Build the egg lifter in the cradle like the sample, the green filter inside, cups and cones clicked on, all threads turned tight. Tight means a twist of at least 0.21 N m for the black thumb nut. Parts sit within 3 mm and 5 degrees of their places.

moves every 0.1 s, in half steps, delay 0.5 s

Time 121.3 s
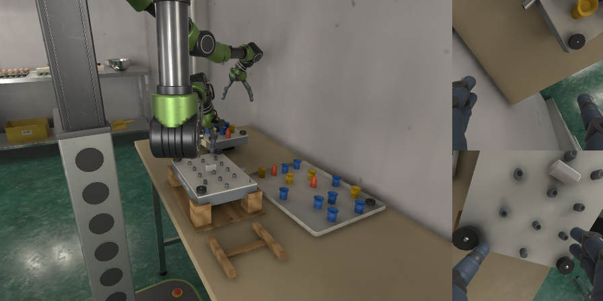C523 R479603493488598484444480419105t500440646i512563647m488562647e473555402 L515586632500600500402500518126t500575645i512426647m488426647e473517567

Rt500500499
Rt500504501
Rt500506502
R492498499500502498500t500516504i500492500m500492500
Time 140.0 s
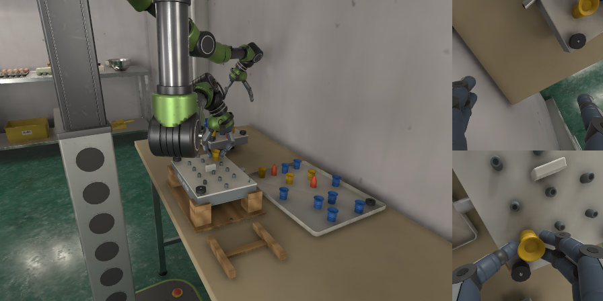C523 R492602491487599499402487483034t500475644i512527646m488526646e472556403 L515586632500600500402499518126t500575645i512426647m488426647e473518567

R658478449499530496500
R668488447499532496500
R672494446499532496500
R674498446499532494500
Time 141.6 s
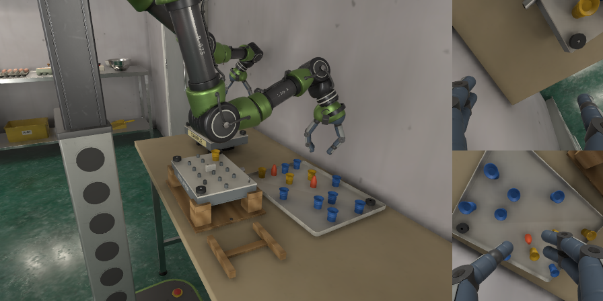C523 R586591465492600504409492540037t500472645i512526647m488527646e497553429 L515586632500600500402500518126t500575645i512426647m488426647e472518567

R567604480499512496500
R534588490
R511556496
R500530498
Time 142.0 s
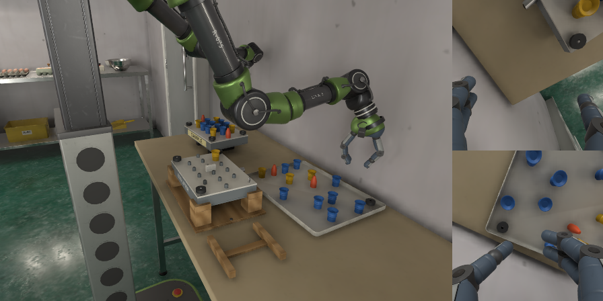C523 R610603458494600503416494554037t500472645i512526647m488527646e516545433 L515586632500600500402499518126t500575645i512426647m488426647e472518567

hold
hold
hold
hold
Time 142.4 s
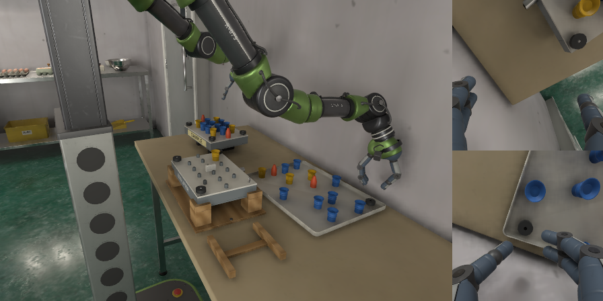C523 R617616456495600503418495557037t500472645i512526647m488527646e525539435 L515586632499600500402499518126t500575645i512426647m488426647e472518566

R498514500t500502499i500498499m500499500
R498530498500502500500t500509498i500493498m500494499
R496544497t500503499i500497499m500499500
R498550498t500509498i500492499m500493499
R498550498t500497501i500503501m500501501
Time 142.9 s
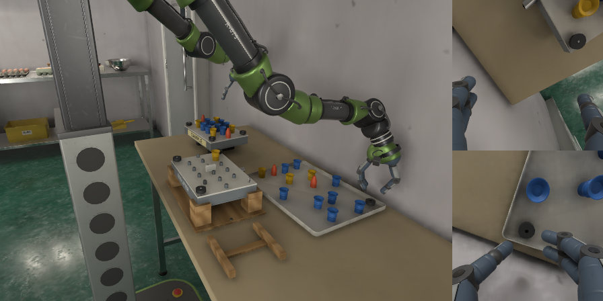C523 R617617456496600503418495557037t500472645i512526647m488527646e526539435 L515586632499600500402499518126t500575645i512426647m488426647e472518567

R498546498i500503501m500501501
R496530497
R496516497t500497501
hold
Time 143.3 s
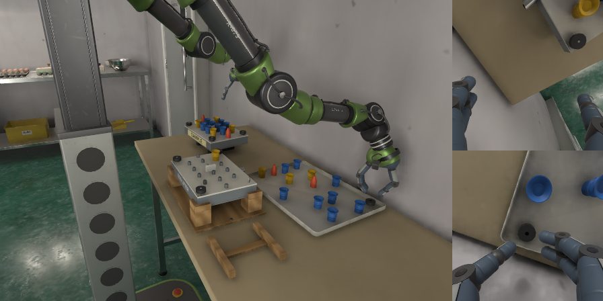C523 R617622456496600502418495558028t500478644i512522646m488524646e528536436 L515586632500600500402499518126t500575645i512426647m488426647e472518567

hold
hold
hold
Rt500504500i500495500m500495500
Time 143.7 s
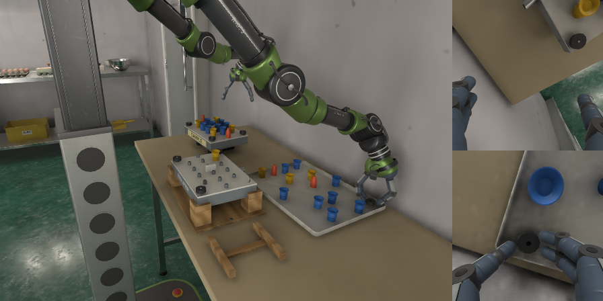C523 R617629456496600502419495558031t500475645i512524646m488524647e533533438 L515586632499600500402499518126t500575645i512426647m488426647e472518567

R494500497500502500500
Rt500504500m500495500
R494500499502500500500t500504500i500495500m500495500
Rt500499500i500501500m500495500
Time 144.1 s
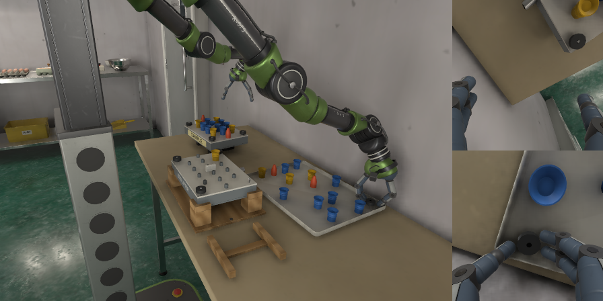C523 R617629456496600502419496558032t500476645i512524646m488524647e533532438 L515586632500600500402499518126t500575645i512426647m488426647e472518567

R494500499502500500500i500501500m500495500
Rm500494500
R494500497500500500500t500503499i500496499m500498499
Rt500508498i500492498m500496498
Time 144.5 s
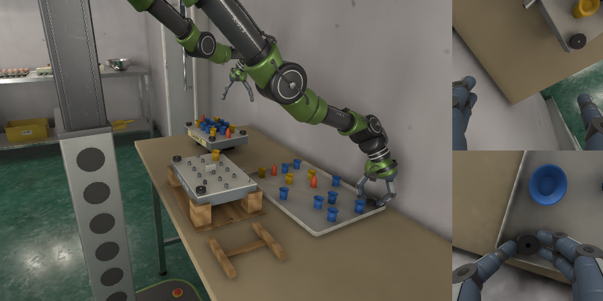C523 R618629456497600502419496558023t500479645i512520647m488518647e533532438 L515586632500600500402499518126t500575645i512426647m488426647e472518567

R496496497t500513496i500489497m500493496
R494476497i500490497
R490452498500498500500i500489496
R478422496500494500500i500488496
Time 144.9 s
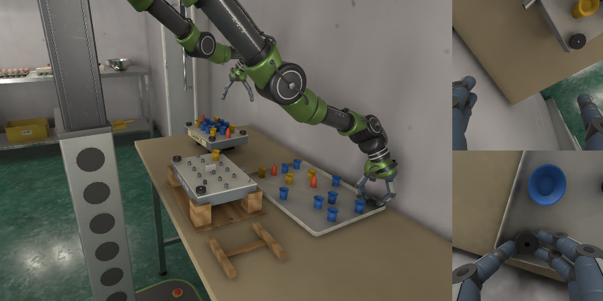C523 R617629456497600503419496558022t500478645i512521647m488514647e532533438 L515586632500600500402499518126t500575645i512426647m488426647e472518567

R462400497500490500500t500510497m500496499
R436390494500482500500
R410388494500474500500
R383398493500464502500
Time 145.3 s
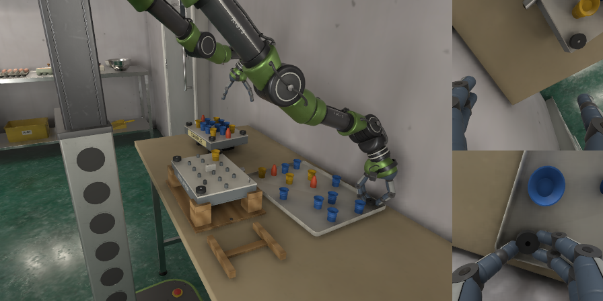C523 R617626456497600503419496558017t500481644i512519647m488512645e530535437 L515586632499600500402499518126t500575645i512426647m488426647e472518567

R363410491500458502500
R349428491500454502500
R339444491500452502500
R335458490500450502500
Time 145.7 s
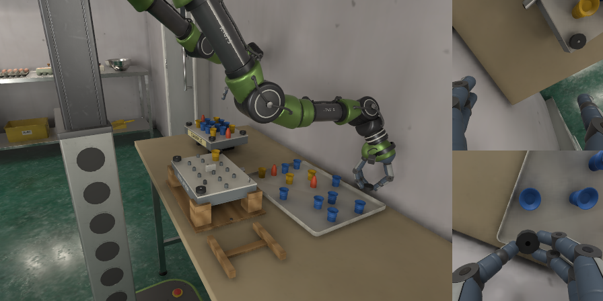C523 R609611456497600502414496551017t500481644i512519647m488512645e515546432 L515586632499600500402499518126t500575645i512426647m488426647e472518567

R331468492500450502500
R331476492500448500500
R331482492500448500500
R331488490500448502500
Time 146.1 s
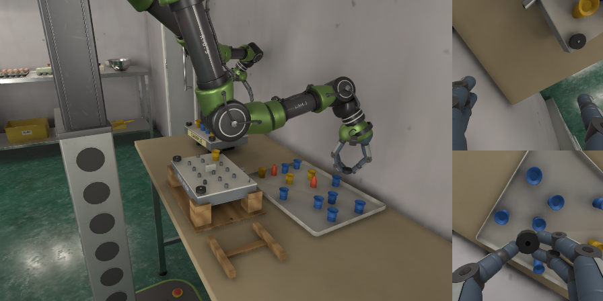C523 R583597454496600501403496526017t500481644i512519647m488512645e493554424 L515586632499600500402499518126t500575645i512426647m488426647e472518567

R329494489500448502500
R335498490500450502500
R343500492502452502500
R365500492502458502500
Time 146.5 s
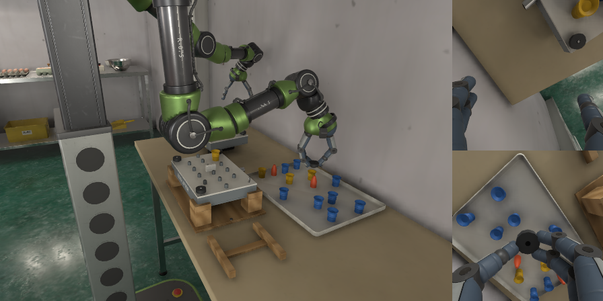C523 R556593453497600500400497497017t500481644i512519647m488512645e469556413 L515586632499600500402499518126t500575645i512426647m488426647e473518567

R394500493502468502500
R430500493502478500500
hold
hold
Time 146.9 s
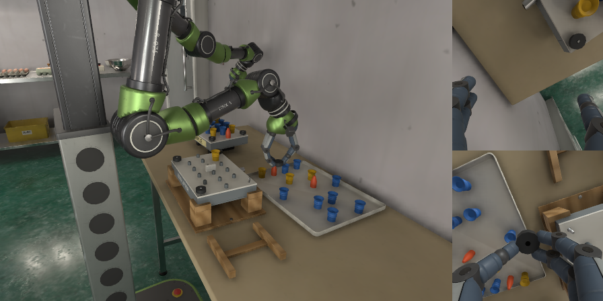C523 R533593452497600498404496473017t500481644i512519647m488512645e449551398 L515586632500600500402499518126t500575645i512426647m488426647e473518567

R494500499500500502500
hold
hold
R498498498i500487495m500497499
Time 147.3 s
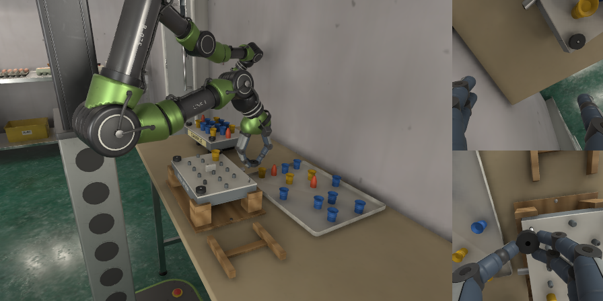C523 R519593451497600498409496459017t500481644i512519647m488512645e441545386 L515586632500600500402499518126t500575645i512426647m488426647e473517567

hold
R500504500
R498522502499500496500
R495542503497500495500
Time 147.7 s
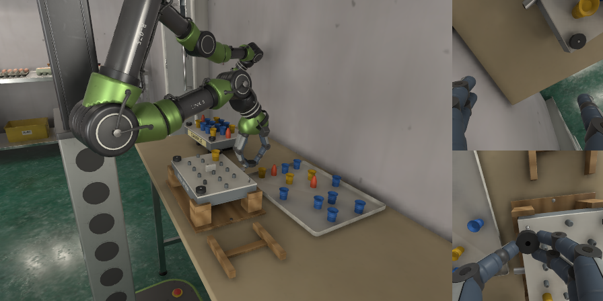C523 R518593451496600498409495459017t500481644i512519647m488512645e441545386 L515586632499600500402499518126t500575645i512426647m488426647e473517567

R491554503497500495500
R493556503497500495500
R496550501
R496542499
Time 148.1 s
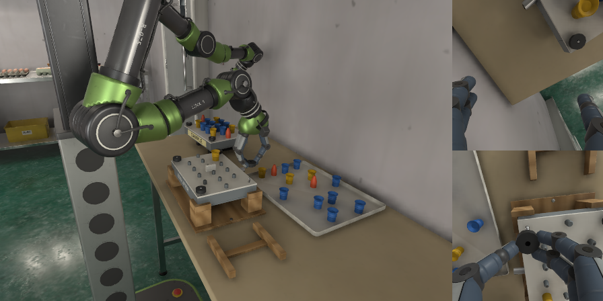C523 R518595451497600498409496459017t500481644i512519646m488512645e442545386 L515586632500600500402499518126t500575645i512426647m488426647e473518567

R498526498
R498514498
hold
hold
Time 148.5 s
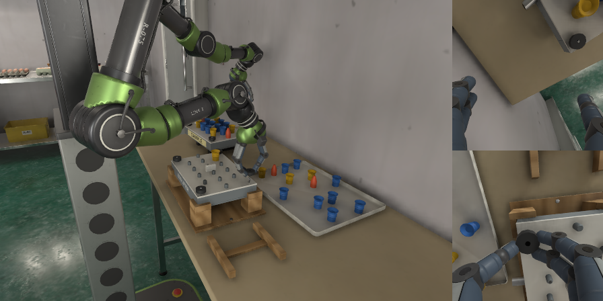C523 R518603452499600496409497459017t500481644i512519646m488512645e444545383 L515586632500600500402499518126t500575645i512426647m488426647e473518567

Rm500498500
R500500498t500505498i500494498m500499500
R500498498t500499500i500500501m500501500
R498496498t500498500i500501500m500502500
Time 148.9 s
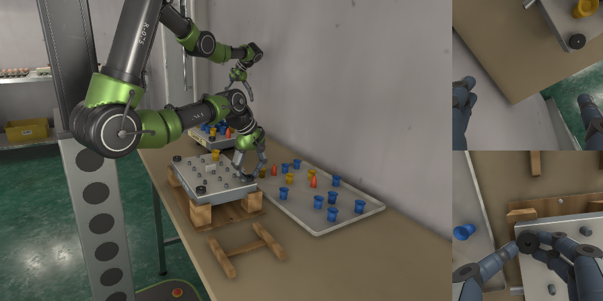C523 R518606452499600496409497459018t500481644i512520646m488512645e444545383 L515586632500600500402499518126t500575645i512426647m488426647e473517567

R498492498t500497500i500502500m500503500
R498484498t500496500i500503499m500504500
R498476498t500491501i500509500m500514501
R494478497500502502500t500483501i500517500m500526500
R489484494499506506500t500476501i500523501m500529501
R483486491498510510500t500472500i500527500m500529500
R477486490498514514500t500471500i500528500m500527500
R474484487497518518500t500481500i500519499m500519500
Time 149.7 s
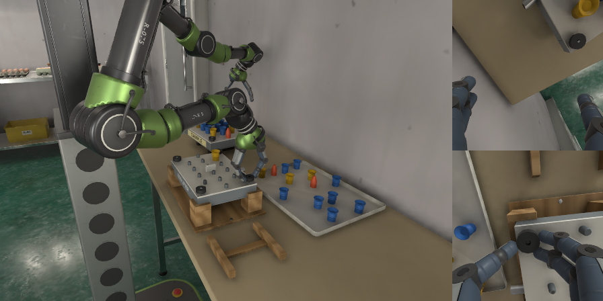C523 R518604452499600496409497459028t500476645i512524646m488518646e444545383 L515586632499600500402499518126t500575645i512426647m488426647e473518567

R470484486498520520500i500510499
R475490483499520518500
R479500484499516514500m500502500
R485512481498510510500
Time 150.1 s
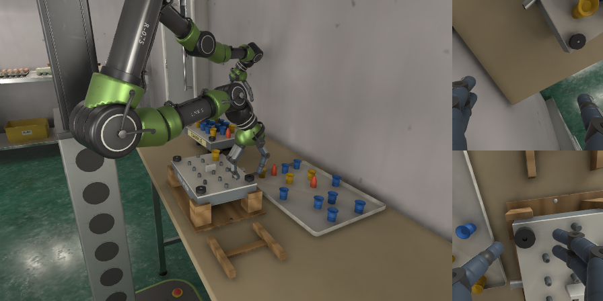C523 R516601451496600495408494462080t500451646i512549647m488547647e444545383 L515586632500600500402499518126t500575645i512426647m488426647e473518567

R488518477
R487518473
R481514472
R470510472
